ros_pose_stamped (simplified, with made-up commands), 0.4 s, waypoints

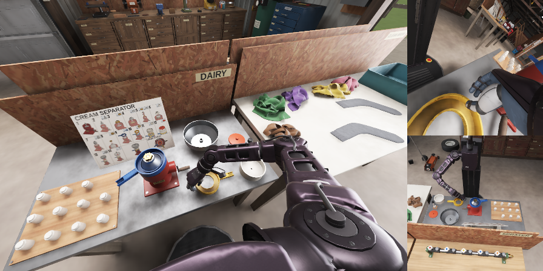R 351 -62 39, -1 0 -100, -26 97 0, 15, tips 13 26 105, 20 53 105, 5 53 105, -8 34 55, -17 33 50. Base. Head -18 50. Camera 124 -26 682, 61 -20 -77, -31 -95 0
pose: {position: {x: 0.3515, y: -0.0619, z: 0.0387}, orientation: {x: 0.132, y: -0.991, z: -0.002, w: 0.003}}
gripper: {position: 0.0149}
thumb: {thumb_x: 0.0128, thumb_y: 0.0255, thumb_z: 0.1045}
index: {index_x: 0.0201, index_y: 0.0532, index_z: 0.1050}
middle: {middle_x: 0.0053, middle_y: 0.0529, middle_z: 0.1050}
ring: {ring_x: -0.0079, ring_y: 0.0341, ring_z: 0.0555}
little: {little_x: -0.0175, little_y: 0.0331, little_z: 0.0500}
base: {forward: 0.0000, left: 0.0000, turn_left: 0.000}
head: {pan: -0.313, tilt: 0.873}

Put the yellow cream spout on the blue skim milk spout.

pose: {position: {x: 0.3509, y: -0.0616, z: 0.0221}, orientation: {x: 0.132, y: -0.991, z: -0.001, w: 0.002}}
gripper: {position: 0.0152}
thumb: {thumb_x: 0.0126, thumb_y: 0.0249, thumb_z: 0.1042}
index: {index_x: 0.0199, index_y: 0.0536, index_z: 0.1049}
middle: {middle_x: 0.0053, middle_y: 0.0528, middle_z: 0.1050}
ring: {ring_x: -0.0079, ring_y: 0.0342, ring_z: 0.0556}
little: {little_x: -0.0173, little_y: 0.0331, little_z: 0.0500}
base: {forward: 0.0000, left: 0.0001, turn_left: 0.000}
